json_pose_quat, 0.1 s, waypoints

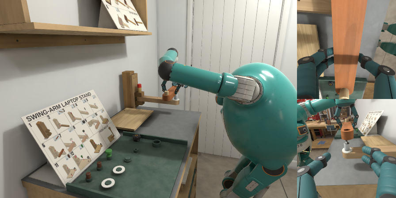R 489 -229 177, -12 98 -17, 99 12 0, 70, tips 0 -44 145, 12 42 147, -12 43 147. L 464 13 198, 1 2 -100, -99 -11 -1, 44, tips 0 30 145, 12 -31 146, -12 -31 146. Base. Camera 39 1124 510, 45 -85 -29, -89 -46 -3
{"right": {"position": [0.489, -0.229, 0.177], "rotation": [0.485, -0.506, -0.571, -0.427], "gripper": 0.070, "thumb": [0.000, -0.044, 0.145], "index": [0.012, 0.042, 0.147], "middle": [-0.012, 0.043, 0.147]}, "left": {"position": [0.464, 0.013, 0.198], "rotation": [0.012, -0.744, 0.668, 0.002], "gripper": 0.044, "thumb": [0.000, 0.030, 0.145], "index": [0.012, -0.031, 0.146], "middle": [-0.012, -0.031, 0.146]}, "base": [0.000, 0.000, 0.000]}

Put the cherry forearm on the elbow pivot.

{"right": {"position": [0.488, -0.228, 0.177], "rotation": [0.484, -0.508, -0.570, -0.428], "gripper": 0.069, "index": [0.012, 0.043, 0.147], "middle": [-0.012, 0.043, 0.146]}, "left": {"position": [0.464, 0.013, 0.189], "rotation": [0.012, -0.744, 0.668, -0.001], "gripper": 0.029, "thumb": [0.000, 0.000, 0.134], "index": [0.012, -0.006, 0.139], "middle": [-0.012, -0.006, 0.139]}}
